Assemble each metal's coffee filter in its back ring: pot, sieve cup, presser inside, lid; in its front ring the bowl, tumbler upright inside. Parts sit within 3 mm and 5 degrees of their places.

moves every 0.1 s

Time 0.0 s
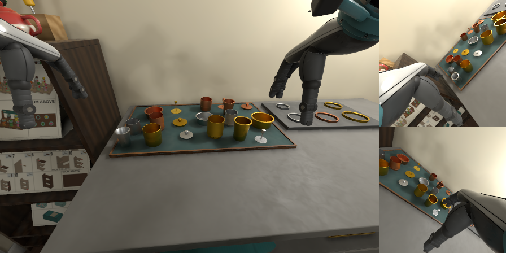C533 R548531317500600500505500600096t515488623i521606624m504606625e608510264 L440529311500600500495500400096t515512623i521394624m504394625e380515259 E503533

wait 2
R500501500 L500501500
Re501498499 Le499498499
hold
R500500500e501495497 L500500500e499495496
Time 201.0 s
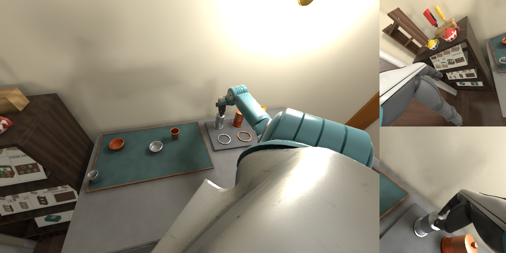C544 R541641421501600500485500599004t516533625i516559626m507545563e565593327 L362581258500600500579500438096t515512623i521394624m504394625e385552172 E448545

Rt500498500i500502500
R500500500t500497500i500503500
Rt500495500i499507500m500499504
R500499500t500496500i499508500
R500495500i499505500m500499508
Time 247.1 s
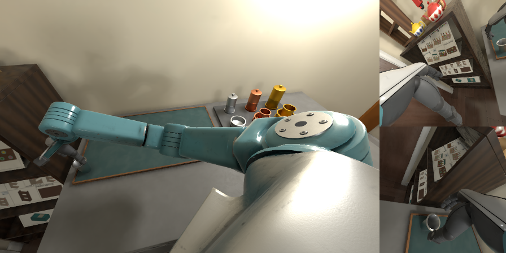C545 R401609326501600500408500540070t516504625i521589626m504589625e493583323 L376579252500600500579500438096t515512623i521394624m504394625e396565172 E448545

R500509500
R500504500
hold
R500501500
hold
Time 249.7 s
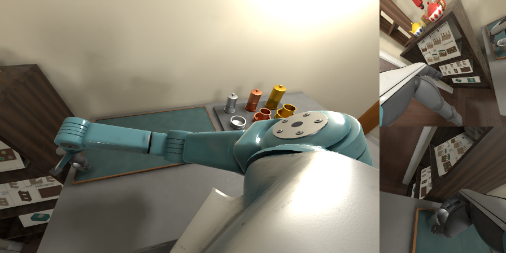C545 R402620326500600500408500539032t515521624i521568626m504567625e495587321 L376579252500600500579500438096t515512623i521394624m504394625e395565172 E448545

hold
R500497500i500492498m500495498
R500493500t500512498
R500488500i499492498
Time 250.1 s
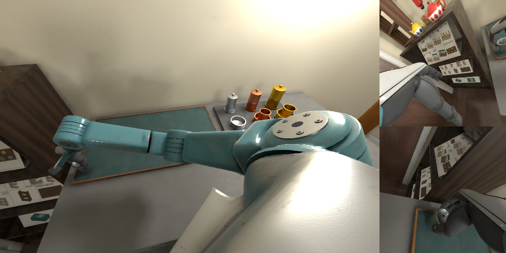C545 R402619326500600500408500539031t516522625i522568625m504567625e495587321 L376579252500600500579500438096t515512623i521394624m504394625e396565172 E448545

R500484500
R500483500t500513497
R500486500t500514497i500491498m501494499
R500492500t501516496i500490497m501494498
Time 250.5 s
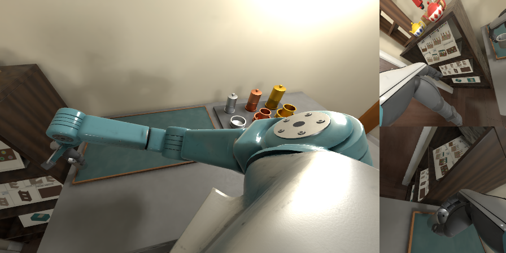C545 R402613326500600500408500539031t515522624i521568625m504567625e494585322 L376579252500600500579500438096t515512623i521394624m504394625e395565172 E448545

Rt501517496m501493498
hold
hold
R504494502
R511489504500502500500
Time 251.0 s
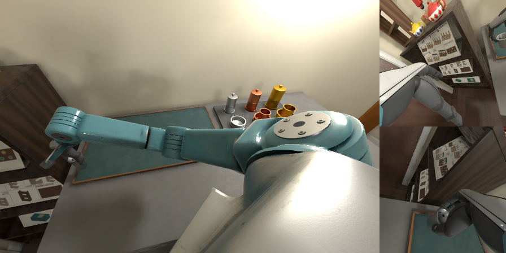C545 R402612327500600500408500539030t515522624i522568625m504567626e494585323 L376579252500600500579500438096t515512623i521394624m504394625e395565172 E448545

R523490509500504500500
R534494513500506500500
R545497518500507500500
R551498520500509500500
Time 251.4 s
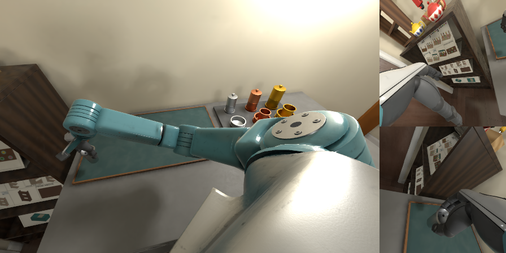C545 R415608332499600500411500546030t515522624i522568625m504567626e504589328 L376579252500600500579500438096t515512623i521394624m504394625e396565172 E448545

R554499521500510499500
R554499521500511499500e544507515
R554499521500511499500
R555499521500511499500
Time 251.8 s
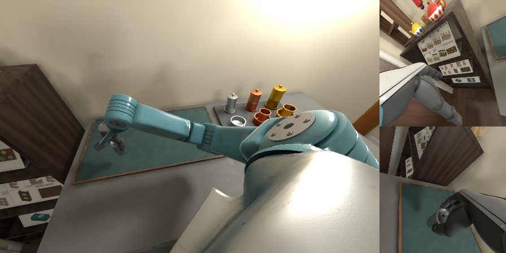C545 R438608341499600500419499559030t515522624i522568625m504567626e522593333 L376579252500600500579500438096t515512623i521394624m504394625e396565172 E448545

R555499521500512499500
R555499521500512499500
R554499521500512499500
R554499521500512499500
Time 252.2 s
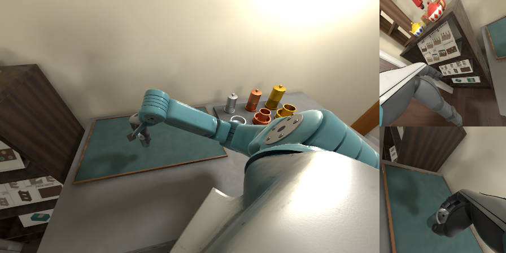C545 R460607349500600500430500572030t515522624i522568625m504567626e542593336 L376579252500600500579500438096t515512623i521394624m504394625e396565172 E448545

R554499522500513499500
R554499522500513499500
R554499521500513499500
R554499521501513499500
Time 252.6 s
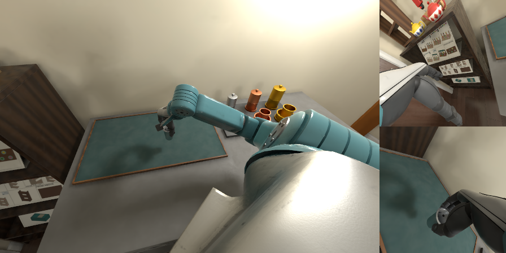C545 R483607358500600500444500583030t515522624i522568625m504567626e563588335 L376579252500600500579500438096t515512623i521394624m504394625e396565172 E448545

R554498521501513499500
R554498521500513500500
R554499521500512500500
R555499521501512499500
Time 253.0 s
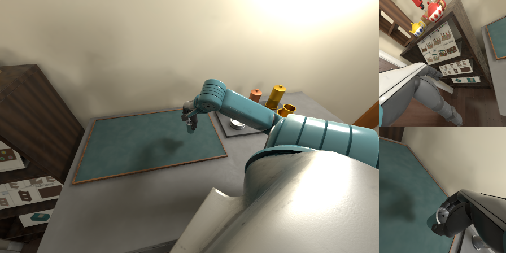C545 R502606366500600501458499591030t515522624i522568625m504567626e582583327 L376579252500600500579500438096t515512623i521394624m504394625e396565172 E448545

R555499521501512499500
R554499521500512499500
R554499521500512499500
R554499521500512499500
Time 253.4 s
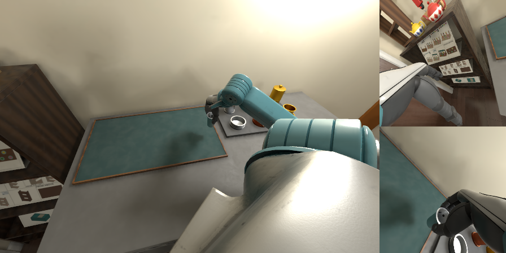C545 R525606374500600501474499597030t515522624i522568625m504567626e591585315 L376579252500600500579500438096t515512623i521394624m504394625e395565172 E448545

R555500521500511499500
R554500521500510499500
R552500520501509499500
R548503518501508499500
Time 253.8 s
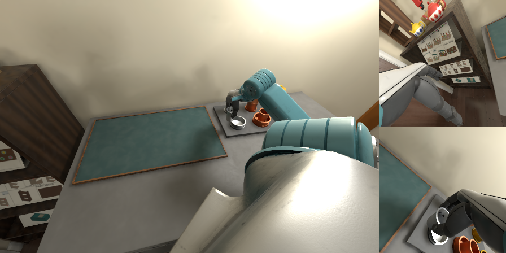C545 R550605384501600501490499600030t515522624i522568625m504567626e594586307 L376579252500600500579500438096t515512623i521394624m504394625e395565172 E448545

R535512513500506499500
R520521508500504499500
R508521503
R502516501
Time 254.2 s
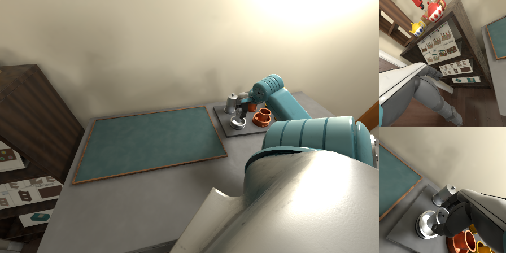C545 R560612388502600501496499600030t515522624i522568625m504567626e594588303 L376579252500600500579500438096t515512623i521394624m504394625e395565172 E448545

R500509500t502516496e501500497
hold
hold
hold
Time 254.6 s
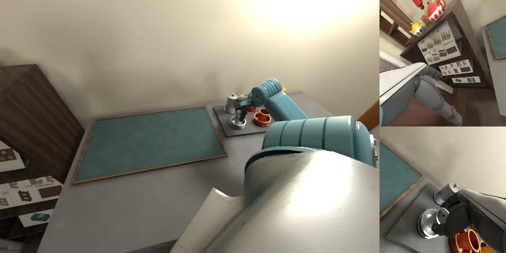C545 R560614388502600501496499600030t516522624i522568625m504567626e595588303 L376579252500600500579500438096t515512623i521394624m504394625e395565172 E448545

R500501500
R499503500
R499505500
R500505500
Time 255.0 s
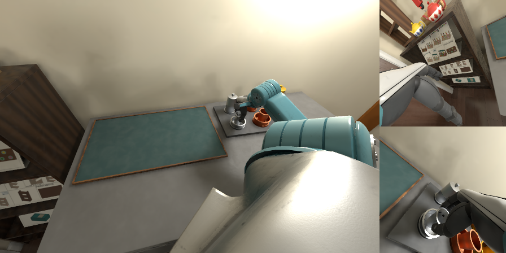C545 R560616388502600501496499600030t517522624i522568625m504567626e595588302 L376579252500600500579500438096t515512623i521394624m504394625e395565172 E448545

R500505500
R500505500
R500504500
hold
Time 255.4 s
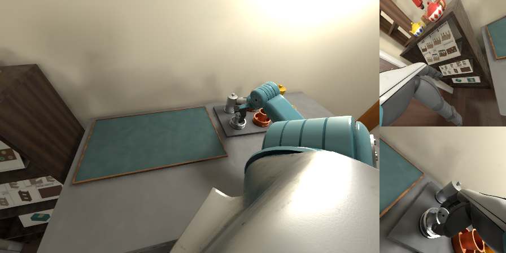C545 R560618388502600502496498600030t517522624i522568625m504567626e594589302 L376579252500600500579500438096t515512623i521394624m504394625e395565172 E448545

R500500500
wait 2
R500500500500498500500t500508499i499495499m500496499
R500500500500497500500t500501500i500499500m500499500
R500500500500497500500t500499500i500501500m500501500
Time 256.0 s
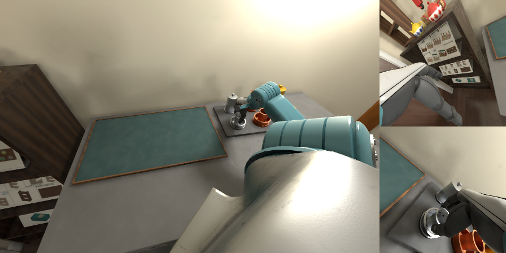C545 R560618388502600502494499600032t517521625i522569625m504567626e594589302 L376579252500600500579500438096t515512623i521394624m504394625e395565172 E448545

Rt500499500i500502500m500502500
Rt500498500i500502500m500503500
Rt500498500i500503500m500503500
Rt499492500i500509500m500511500
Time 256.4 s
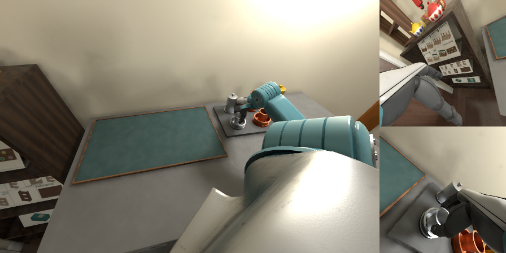C545 R560618388502600502493499600037t516519625i522572625m504571626e595588302 L376579252500600500579500438096t515512623i521394624m504394625e395565172 E448545

Rt499488500i500514500m500515500
Rt499488500i500513500m500514499
R500498500t499493500
R500493500
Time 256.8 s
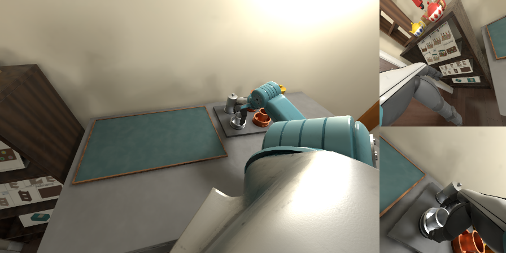C545 R560617388502600502493499600064t515507625i522586626m504586625e595588302 L376579252500600500579500438096t515512623i521394624m504394625e395565172 E448545

R500486500i499502500
R501477499
R501469497
R502463492t500501500
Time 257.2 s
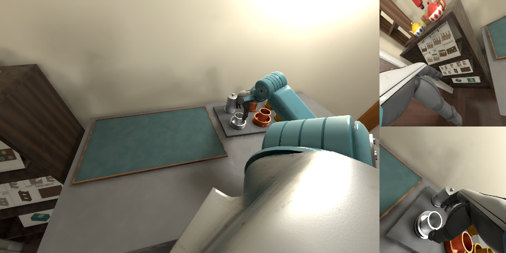C545 R560607387502600502493498600065t515506625i521587626m504587625e596586304 L376579252500600500579500438096t515512623i521394624m504394625e395565172 E448545

R502457487
R503454483
R504454481
R504458482
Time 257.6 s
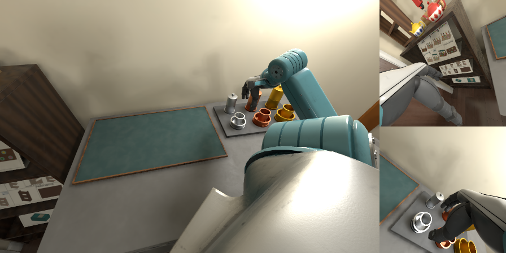C545 R562588380502600502493498600065t515507625i521587626m504587625e598582307 L376579252500600500579500438096t515512623i521394624m504394625e395565172 E448545

R504462484e509482508
R503467487e512477506
R502475488e512478502
R501486491e509485498
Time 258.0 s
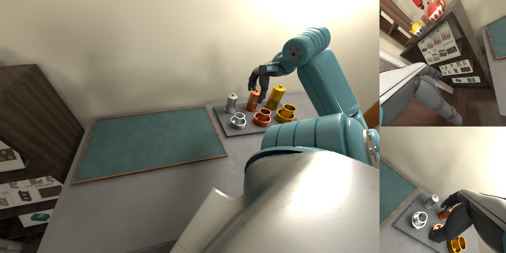C545 R563576375502600502493498600065t515507625i521587626m504587625e602574309 L376579252500600500579500438096t515512623i521394624m504394625e395565172 E448545

R501495494e506492496
R501500497e503497496
hold
hold
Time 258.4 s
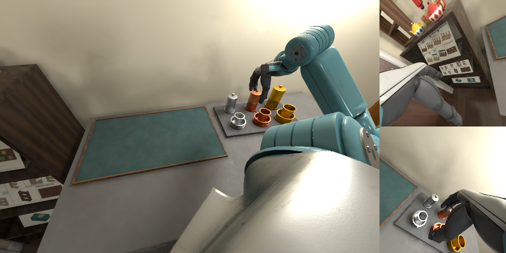C545 R563575374502600502493498600065t515507625i521587626m504587625e603572307 L376579252500600500579500438096t515512623i521394624m504394625e395565172 E448545

hold
hold
hold
hold
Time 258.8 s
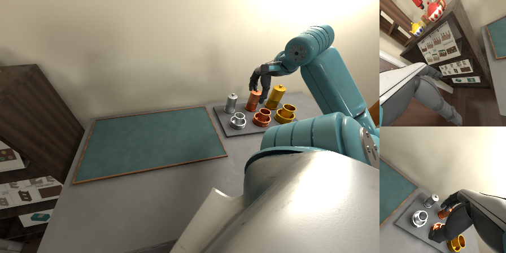C545 R563575374502600502493499600065t515507625i521587626m504587625e603572307 L376579252500600500579500438096t515512623i521394624m504394625e395565172 E448545

hold
hold
hold
hold
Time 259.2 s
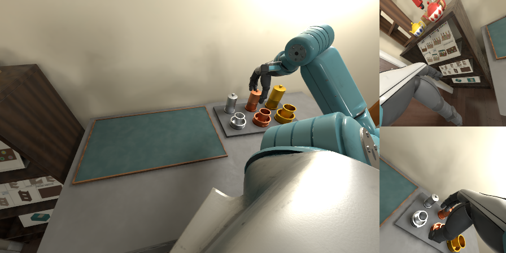C545 R563575374502600502493499600065t515507625i521587626m504587625e603572307 L376579252500600500579500438096t515512623i521394624m504394625e395565172 E448545

done
